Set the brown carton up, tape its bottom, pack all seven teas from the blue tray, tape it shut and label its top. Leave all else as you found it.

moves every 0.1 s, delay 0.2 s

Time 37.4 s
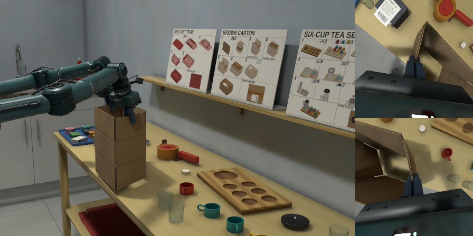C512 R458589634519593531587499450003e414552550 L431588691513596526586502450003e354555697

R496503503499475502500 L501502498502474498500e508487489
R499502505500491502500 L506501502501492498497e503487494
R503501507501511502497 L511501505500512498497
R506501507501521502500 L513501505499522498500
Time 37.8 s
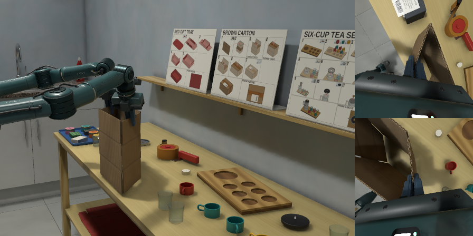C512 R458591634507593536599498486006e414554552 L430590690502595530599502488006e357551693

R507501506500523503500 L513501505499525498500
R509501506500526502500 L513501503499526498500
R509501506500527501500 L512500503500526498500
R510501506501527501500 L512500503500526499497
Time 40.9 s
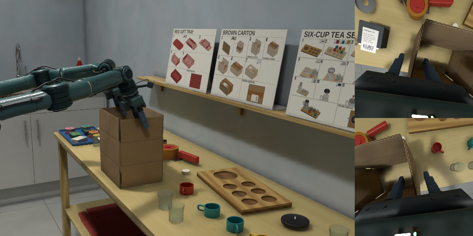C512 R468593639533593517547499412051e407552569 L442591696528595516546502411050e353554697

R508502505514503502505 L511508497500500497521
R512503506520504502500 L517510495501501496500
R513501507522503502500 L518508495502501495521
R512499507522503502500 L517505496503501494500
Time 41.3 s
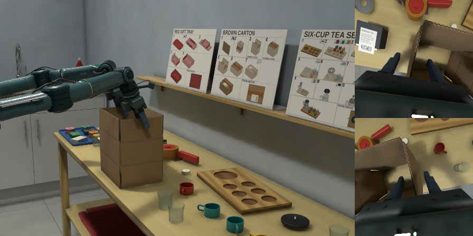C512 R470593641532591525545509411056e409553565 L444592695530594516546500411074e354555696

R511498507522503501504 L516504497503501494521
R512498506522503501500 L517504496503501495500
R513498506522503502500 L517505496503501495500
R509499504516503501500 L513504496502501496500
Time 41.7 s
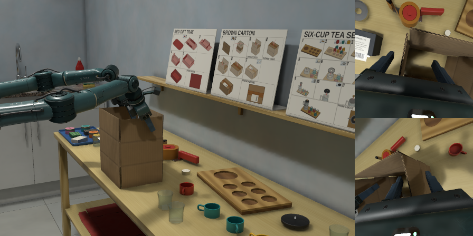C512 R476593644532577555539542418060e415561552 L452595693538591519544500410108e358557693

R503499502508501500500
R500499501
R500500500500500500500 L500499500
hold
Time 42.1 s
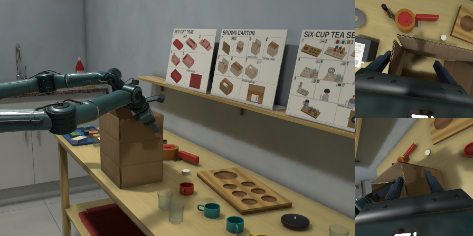C512 R479592645532566568536557426060e416565548 L457597692542588521544500410110e360558691

hold
R498500504 L501500495500499500500
R494500510501499500500 L504500488499499499500
R492499514505499501500 L506499484498499499500
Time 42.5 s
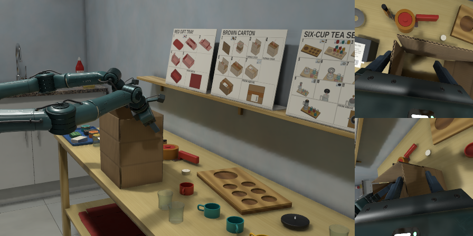C512 R479592645533566568536557426060e416565548 L457596692542588521544500410110e360558691

R493499514509499501500 L506498485496499498500
R493500514512499502500 L507498485494500497500
R491503515514499502494 L508500483493501496500
R490506516514499503500 L508502482493501496500
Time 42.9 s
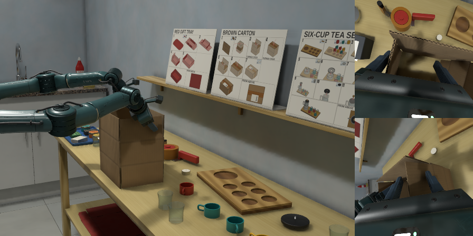C512 R476592650531560573536564432060e416567549 L459596687543588518546496411110e361558689

R491509514514499503492 L508506482492501496500
R492512513511498503492 L508509482492501496500
R492517511506496502492 L507512484492501496500
R493518510503496502492 L506512486492502496500
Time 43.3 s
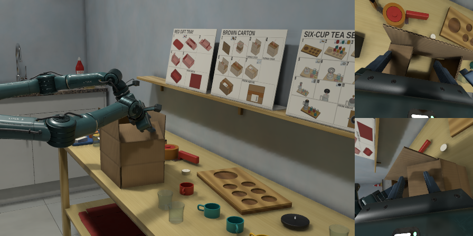C512 R475594653530547583534576444048e416574546 L461597683547587512546487412110e362559689

R494519509502496502491 L505511488493501497500
R496517507 L504509491494501498500
R497513504501498502495 L504507493
R498511503 L504505494
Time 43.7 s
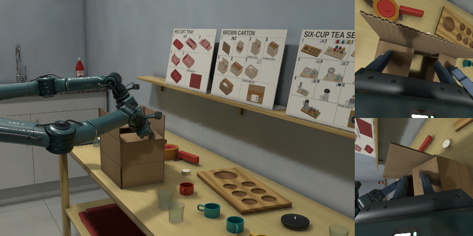C512 R473600655527544586535578449033e415580547 L463600679551586505544479413110e361562690

R498510503500498501494 L504505493
R499508501 L504503493498500500500
R500507500500499501495 L504503491499500500500
R500507500 L505503490500501500500
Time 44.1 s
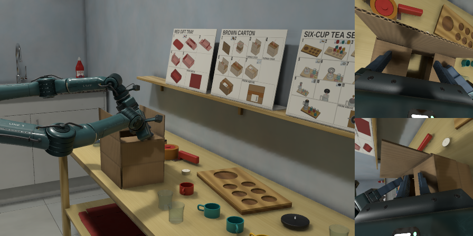C512 R473602655526544586536578449022e414582547 L463600678551586505544478413110e362562689

R500507500499500501496 L505504490500501501500
R501507499 L506504490501500501500
R500507499 L507505490503500502500
L507507492505501503500
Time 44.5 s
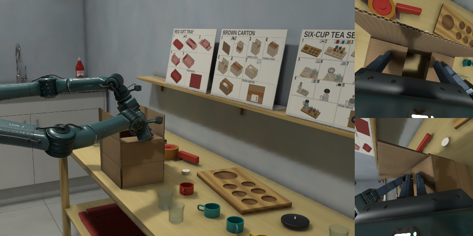C512 R474603655525544586535579449012e414582547 L465600675550587507544481412110e364562686

L507508494506501503500
R501504500 L507509496507500504500
L507510498509500505500
L505508499507500503500
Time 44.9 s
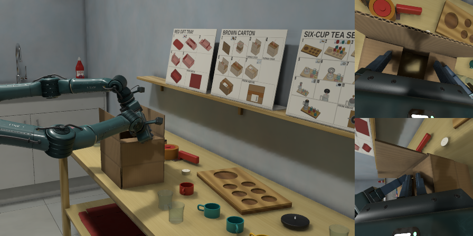C512 R474604654525544586535579450012e414583547 L467602672546588514545491411110e368561680

R500504500 L503504500
hold
hold
R499502497499499499500
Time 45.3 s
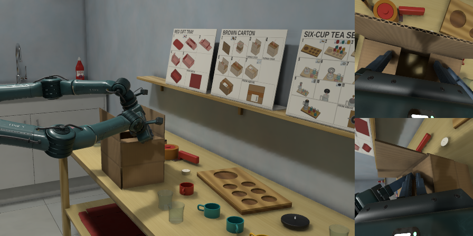C512 R474604654525544586535579450012e414583547 L468604671542588522546501411110e372561673

R496491483498497492500
R492479467496495485503
R488470461495495482500
R483468467493497481511
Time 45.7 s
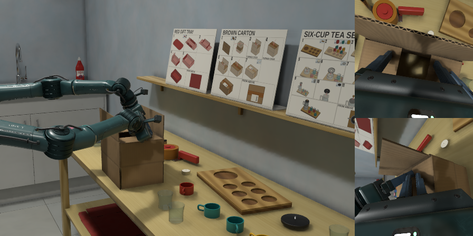C512 R472601650526543586543575449013e415583543 L469604671542588521545500411109e372561673

R478470478490503482500
R474470487489509483512e501476480
R472470493489513483500
R472472497490514482516
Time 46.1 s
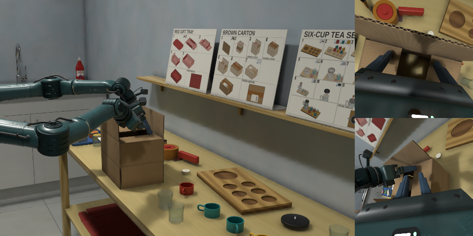C512 R464588637538544581561554442029e417574524 L469604671542588521545500411109e372561673

R472477506492514481500
R473484513494513481521
R477491518497510483500
R482496519499507485500
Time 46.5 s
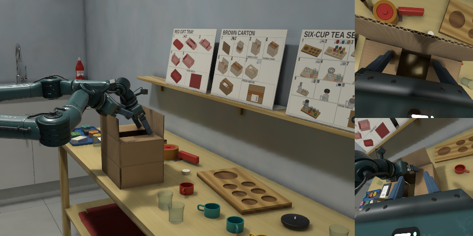C512 R452577638565540565558529424054e417568526 L469604671543588521545500411109e372561673

R483499519500506487500e499486530
R481500521499506486515e494447535
R480499523499507484500e485430547
R481499523500508484516e477445554
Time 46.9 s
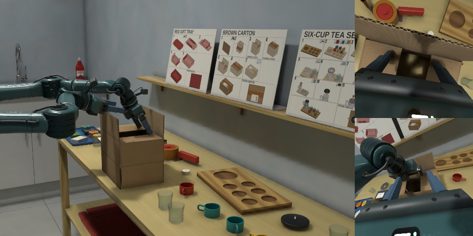C512 R443575646579524556554516417070e417566539 L469604671542588521545500411109e372561674

R483503522500508485500e474468554
R486509520499507487500e475486549
R493515515499504492500e482498535
R501520508500501497500e491503519
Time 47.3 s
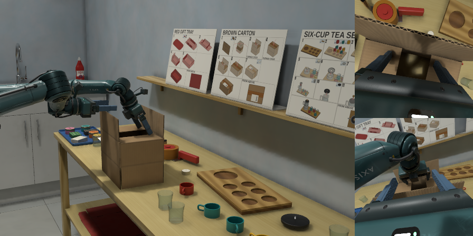C512 R435576655588504547547503412090e409543561 L469604671543588521545500411109e372561673

R504516502e496504509
R502507501
R501505500499500501500
hold
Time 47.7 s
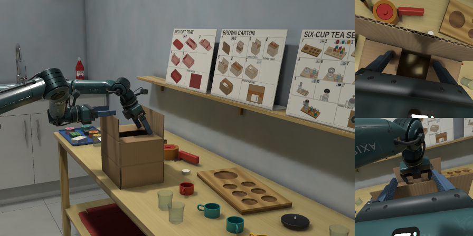C512 R434581658589499545545500411090e403543571 L469604671543588521545500411109e372561674

R501505500
R508507504498500504500
R518509509496500508500
R523513511495500510500
R523516511495500510500 L500503501
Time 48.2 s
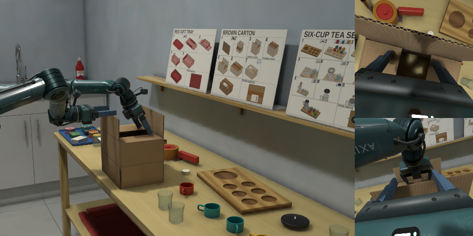C512 R436581659589500545545500411090e403543571 L469604671543588521545500411109e372561673

R522520511494500512500 L502497502500501501500
R521524510494500513500 L504488502
R519527509493500514500e500509505 L504475502501504497500
R518531509492500515500e499511506 L502464501503507494492
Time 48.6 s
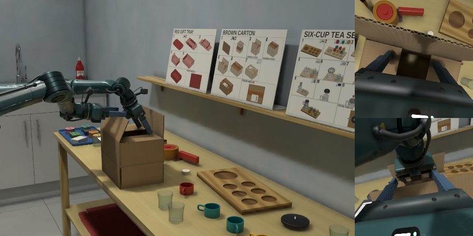C512 R445585664588515544545500411090e404545571 L469603672543588521545500411110e372561673

R514532507493500514500e499514506 L498459501503510493500
R511533505494500513500e499516507 L497460498503512492500
R508535504494500512500 L500468500502510492492
R505534502495500511500 L503478501502507492500
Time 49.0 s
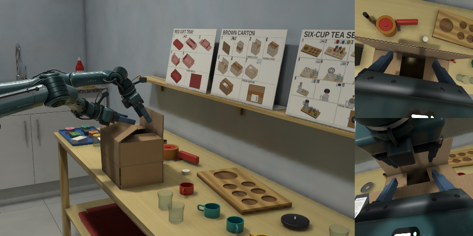C512 R453595668584535542545500411090e404550573 L469589672551584520536500407102e369555677

R502514501498499505500 L503490501502504494496
R499487500502499497500
R495473498504500491500 L501500500
R491469495506500489500
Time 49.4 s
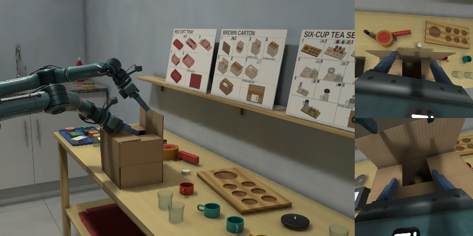C512 R455605669579547540545500411090e403555576 L469579672562577516525500403090e365552684

R487470493506500487500
R484471492506500487500e500483493
R484471493506500489500e498482494
R486472493504500493500
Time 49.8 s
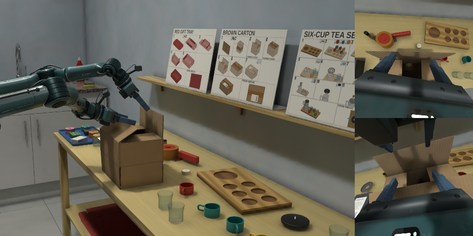C512 R452592667585531542545500411090e404549573 L470579672562577516525500403090e365552684

R481482491499500503500
R473493487494500513500
R466504484491500519500
R464511482490500520500e501486487
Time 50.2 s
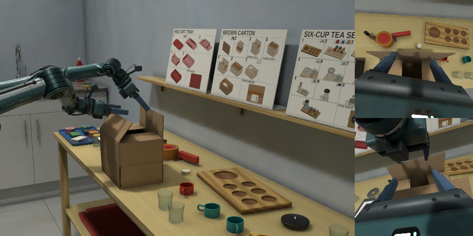C512 R444582664587522544545500411090e404541569 L470579672562577516525500403090e365552683

R467522484491499517500e501494493 L504500502502496494500
R474532488493500513500e503504498 L509499505505490487500
R481542491496500508500e504514504 L512499507507487483500
R485546493498500504500 L512497507507486481500
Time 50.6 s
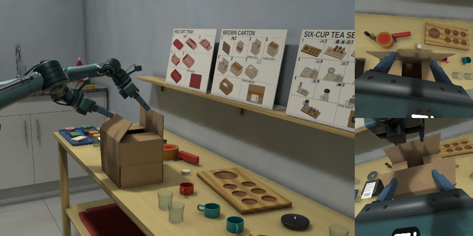C512 R430586656578549539545500411090e404536564 L470578672564574519527500404090e364552684

R490533495499500502500 L508498504505490486500
R496514498
hold
hold
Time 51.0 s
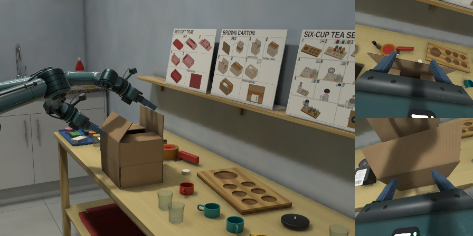C512 R423603653573557537545500411090e406542566 L475578675574555537545500411090e365554684

R508510501 L513505501500501500500
R515520501500501500500 L524511503
R518522502 L522517503500501500500
R513517504 L511518502500501501500
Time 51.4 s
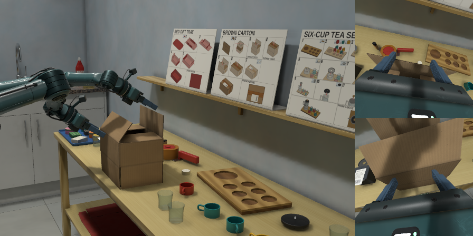C512 R424605653573557537545500411090e406544566 L477578675575554537545500411090e366554682

R507509503 L494516497496500509500
L480519491491500519500
R502501501 L475526489489500524500
L475530489490500524500
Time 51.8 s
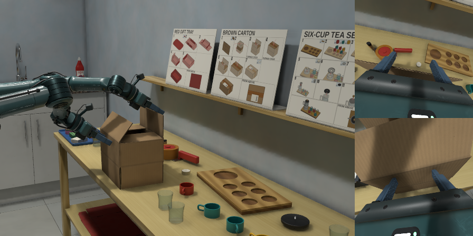C512 R429612654574557536544500410090e407549567 L481584675573559535544500410090e369557677

L477532489491500521500
R502499500500501500500 L480532490492500518500
L487532493493500516500
L490534494493500515500
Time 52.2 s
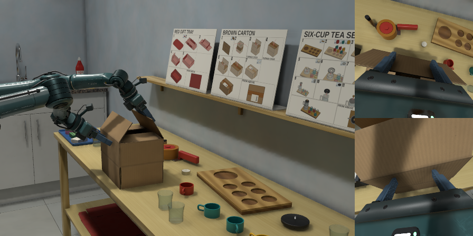C512 R430612654573557537545500411090e407549568 L472594671550583525544500410090e371557674

L494526496496501511500
R503501500
hold
hold
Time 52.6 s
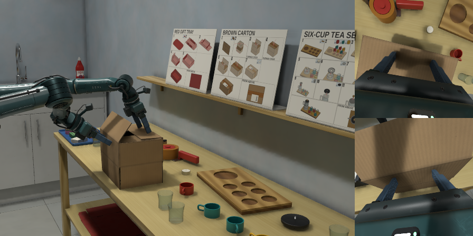C512 R429612654573557536545500411090e407549568 L469603669536592517545499411089e374560667

L500493500504501496500
R503498500 L502477501507501490500
R499491499 L504466502507501490500
R494482497 L503465502505501493500
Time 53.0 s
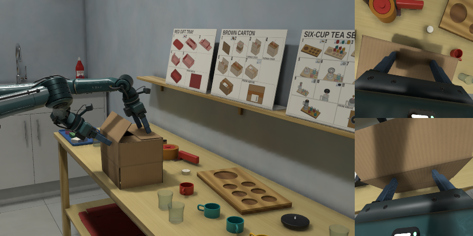C512 R429612654573557536544500410090e407549567 L469602669538591518545499411090e373560669

R491474494e498480493 L499464501503501495500
R492470489e499476487 L491466503501500497492
R496469478500500501500e503476476 L477471511501500497500
R502469466e506477464 L464475518502500495500
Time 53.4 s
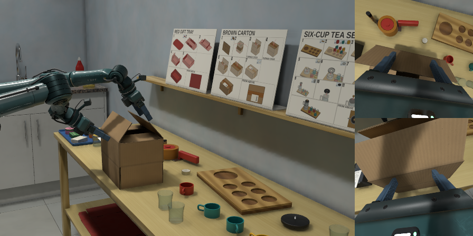C512 R427604652574557536544500410090e407542564 L469585670550583524544500410090e369552676

R507470459499500501500e506478455 L455479524503499494492
R509472454499501502500e504480450 L450481528503498495500
R511479454499501503500e503486450 L451488535503493496492
R512487456499502503500e502492452 L453497541502487497500
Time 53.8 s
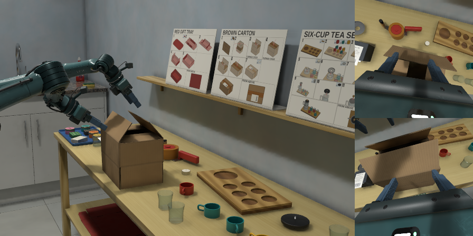C512 R428592640573558536544500410090e409534552 L456575676555579527544500410074e358549691

R513494456498502503500e500496455 L455503546502484498492
R514496456498502503500e498499455 L455505548502482499500
R514496456498502504500e496501455 L454505548502481499497
R514497456498503504500e493502456 L455505547502482499500
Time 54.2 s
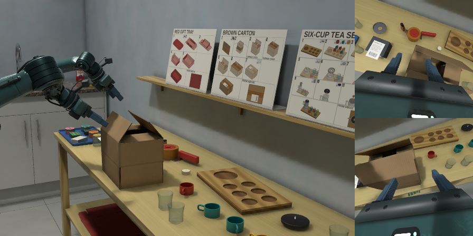C512 R433585620571562533542500409090e410530531 L435573693554575539558500418058e340549705

R514497456499503504500e490503457 L455505547502482500500
R514497457499502504500 L455505547502481500500
R514497456498502504500 L455504547502481499500
R514497456498502504500 L454505546502482499500
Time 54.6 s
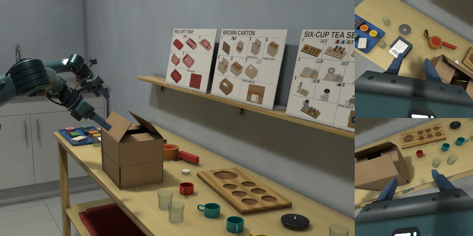C512 R440584601569566530539501408090e407531511 L416575714542573554578501437055e325552713

R513496456498502503500 L453505545502482499500
R513497456498503503500e482510465 L452505542502481499500e468505504
R514497456498503504500e481510468 L451506539502480499500
R514496458499502504500e481512471 L449507536501479499500
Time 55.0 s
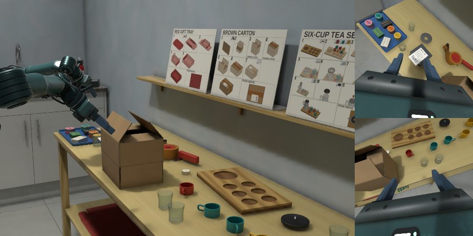C512 R446582582566570526537500407090e401536493 L396577734527571565592501461055e310556716

R509498471499502503500 L446508533500479499500
L445508530500478499500
R501499499 L443510527500477500500
L441511523500477500500
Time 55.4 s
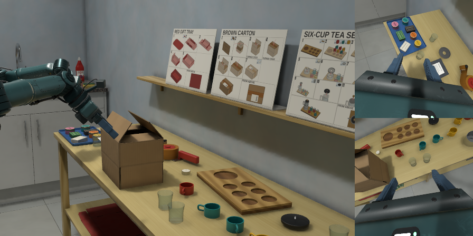C512 R451581565563574523534500406090e393541481 L374580750507569572600499490055e297559717

R500500500 L440510519499477499500
L438510517499476499500
L437512516499475500500
L438512515499475500500
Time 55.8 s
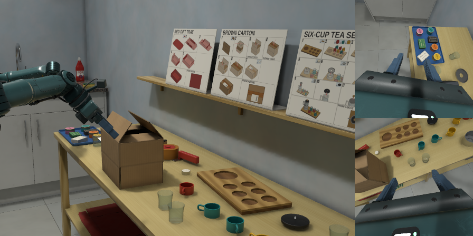C512 R452580565563574522533500406090e393541481 L348584760484570569597498524055e284563715

L438511515499475500500
L438511515498475499500
L439511514498476499500e482507491
L440511514499476500500e485508492
